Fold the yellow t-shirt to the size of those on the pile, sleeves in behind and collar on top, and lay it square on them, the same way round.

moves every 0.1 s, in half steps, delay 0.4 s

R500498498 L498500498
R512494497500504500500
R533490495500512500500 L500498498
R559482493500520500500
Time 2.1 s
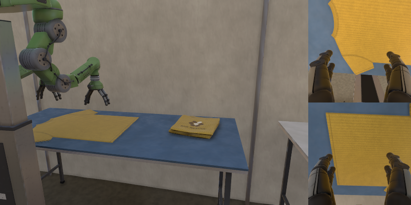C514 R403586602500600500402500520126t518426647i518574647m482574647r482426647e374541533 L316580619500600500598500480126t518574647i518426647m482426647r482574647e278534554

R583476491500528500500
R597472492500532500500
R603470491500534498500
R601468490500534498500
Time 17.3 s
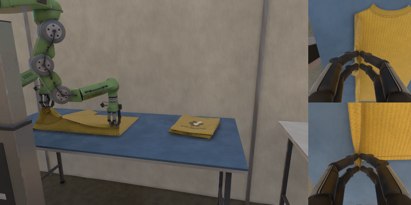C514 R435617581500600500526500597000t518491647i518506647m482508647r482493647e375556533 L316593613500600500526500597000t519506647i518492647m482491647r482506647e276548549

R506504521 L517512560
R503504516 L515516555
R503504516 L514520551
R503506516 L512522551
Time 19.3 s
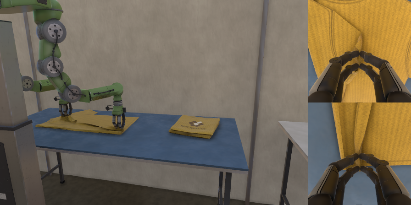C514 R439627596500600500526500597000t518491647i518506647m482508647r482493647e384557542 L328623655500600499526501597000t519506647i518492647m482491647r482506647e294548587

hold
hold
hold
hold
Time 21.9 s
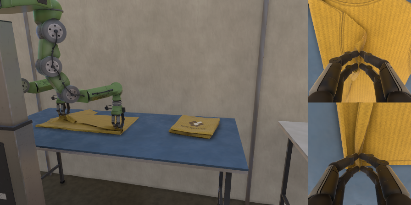C514 R438625593500600500526500597000t518491647i518506647m482508647r482493647e382557540 L326617648500600501525499597000t519506647i518492647m482491647r482506647e290551578

R492480475 L480442432
R492484473 L479448434
R492486475 L481458438
R492492477 L485476443
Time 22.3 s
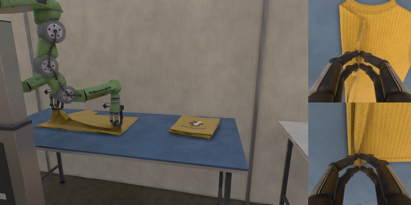C514 R436620588500600500526500597000t518491647i518506647m482508647r482493647e379556536 L322602633501600501525499597000t519506647i518492647m482491647r482506647e285551565

R494500479 L486494453
R495504486 L491506469
R499506492 L495512486
R500506500 L501514506
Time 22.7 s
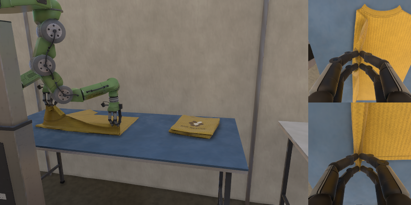C514 R435616583500600501526500597000t518491647i518506647m482508647r482493647e376556533 L318591620501600501525499597000t519506647i518492647m482491647r482506647e279548555

R501506506 L506514523
R501504510 L509518535
R503506512 L511524539
R503508514 L510532543
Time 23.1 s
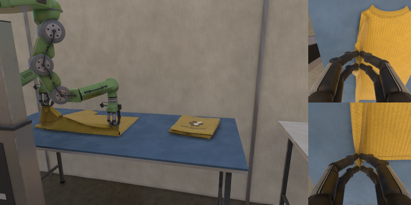C514 R434617580500600500526500597000t518491647i518506647m482508647r482493647e374556532 L316591613500600500526500597000t519506647i518492647m482491647r482506647e276548550

R503510514 L510538545
R503512514 L512542547
R503514512 L514542547
R503512514 L512544547
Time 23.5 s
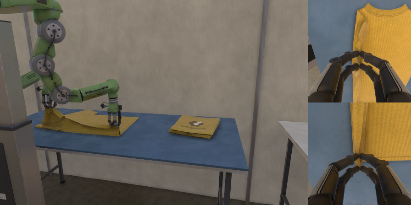C514 R435618582500600500526500597000t518491647i518506647m482508647r482493647e375556533 L318596619500600500526500597000t519506647i518492647m482491647r482506647e279550555

R503510514 L512544545
R503512512 L512544543
R503512512 L510544543
R503512512 L509544539
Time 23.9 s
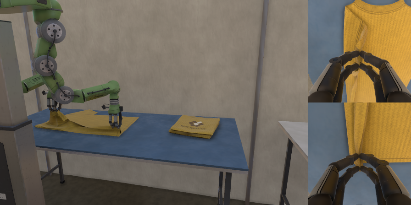C514 R436621585500600500526500597000t518491647i518506647m482508647r482493647e377557535 L321605630500600499526501597000t519506647i518492647m482491647r482506647e284552563

R503512510 L507542533
R501512510 L508538527
R501512510 L506536525
R501510508 L504530520
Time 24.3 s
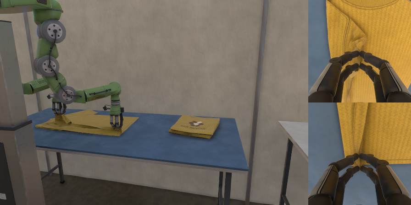C514 R437624589500600500526500597000t518491647i518506647m482508647r482493647e379557537 L324615640500600499526501597000t519506647i518492647m482491647r482506647e288553572

R500508504 L503524516
R500504502 L501518510
R500502502 L500512504
L500504502
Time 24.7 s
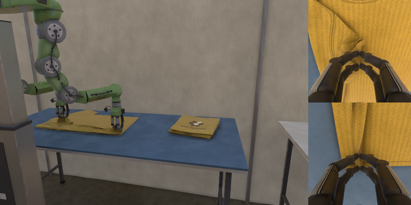C514 R437627591500600500526500597000t518491647i518506647m482508647r482493647e381557539 L325624647500600499526501597000t519506647i518492647m482491647r482506647e291552579

R498500498 L498502500
hold
hold
hold
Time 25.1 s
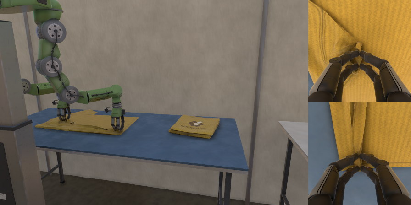C514 R438629592500600500526500597000t518491647i518506647m482508647r482493647e382557540 L326628649500600500526500597000t519506647i518492647m482491647r482506647e292552582

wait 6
R500500504 L500500504
R501500510 L501500508
R503500512 L501502508
R503502510 L501502508
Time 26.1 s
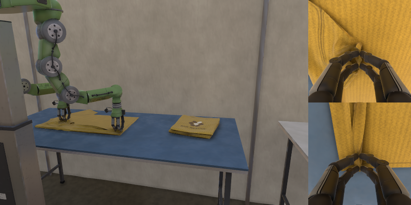C514 R438629592500600500526500597000t518491647i518506647m482508647r482493647e382557540 L326629650500600500526500597000t519506647i518492647m482491647r482506647e292552582

R499500506
hold
L498500498
hold
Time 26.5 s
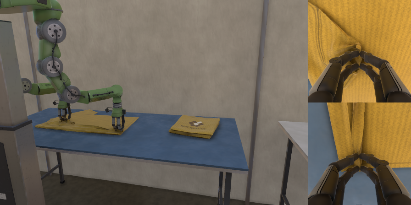C514 R438629595500600500526500597000t518491647i518506647m482508647r482493647e383557541 L327629651500600500526500597000t519506647i518492647m482491647r482506647e293551583

hold
hold
Rt500529482
Rt500522487i500469479m500468479r500533479 Lt500479487i500531480m500531480r500469479
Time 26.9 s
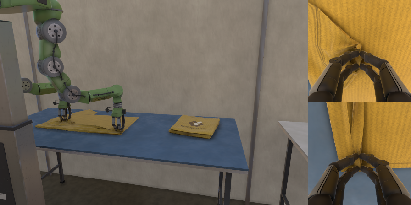C514 R438629595500600500526500597000t518491647i518506647m482508647r482493647e383557541 L327629652500600500526500597000t519506647i518492647m482491647r482506647e293551584

Rt500503495i500493493m500492493r500508493 Lt500499496i500508493m500508493r500493493
Rt500486499i500515499m500514499r500486499 Lt500517499i500486499m500487499r500515499
Rt500482500i500521500m500519499r500481499 Lt500520500i500481500m500482500r500520500
Rt500482502i500523502m500521501r500479501 Lt500520501i500478502m500479502r500523501
Rt500492501i500512501m500511501r500489501 Lt500508501i500489501m500489501r500511501
Rt500499500i500503500m500503500r500497500 Lt500501500i500497500m500497500r500503500
Rt500501500
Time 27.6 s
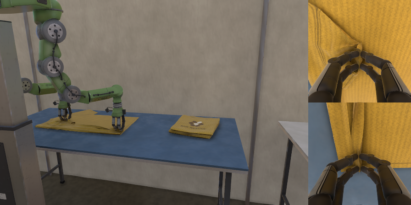C514 R438629595500600500526500597003t518489645i518507645m482510646r482491646e383557541 L327629652500600500526500597003t519510645i518491644m482490645r482508645e293551584

Rt500504499i500494499m500494499r500506499 Li500501500m500501500
R500500500t500507498i500489497m500489497r500511497 L498498500r500499500
R500500502t500507498i500489497m500489497r500511497 L500500502
R500498504t500504499i500494499m500495499r500505499 L500500504
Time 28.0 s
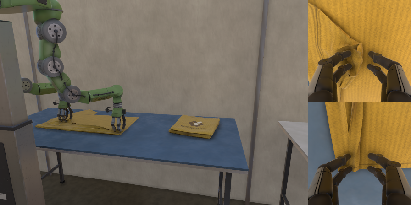C514 R438629595500600500526500597039t518473647i518527647m482528647r482473647e383557541 L327629652500600500526500597039t519527647i518473646m482473646r482528647e293551584

R500498504t500501501i500499501m500500501r500500501 L500498504
R502498504i500502502 L500498504
R501498508m500502501r500498501 L501498508
R501498510m500501501r500499501 L501498510
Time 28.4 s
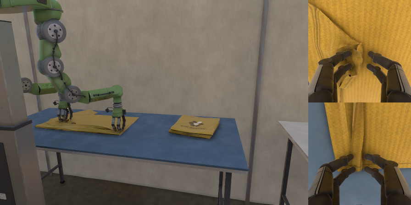C514 R438630596500600500526500597022t518480645i518517644m482518644r482483644e384557542 L327629652500600500526500597038t519527646i518473646m482473646r482527647e293551584

R503498514 L503498516
R504498518 L504498518
R506496525i500501500 L506496525
R506496529m500501500r500499500 L506496527
